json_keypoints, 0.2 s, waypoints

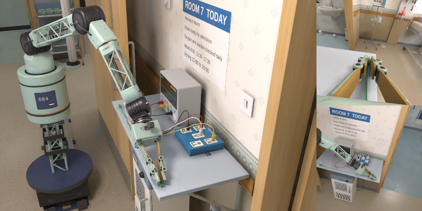R 1154 411 29, 87 0 -50, 0 -100 0, 12. Camera 2124 82 883, -84 28 -46, 33 94 -2
{"arm": {"points": [1049.8, 411.1, 88.7, 1153.9, 426.5, 29.0, 1153.8, 394.8, 29.1]}}

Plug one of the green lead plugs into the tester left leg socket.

{"arm": {"points": [1048.0, 413.4, 93.6, 1151.7, 423.1, 33.2, 1151.5, 403.1, 32.9]}}
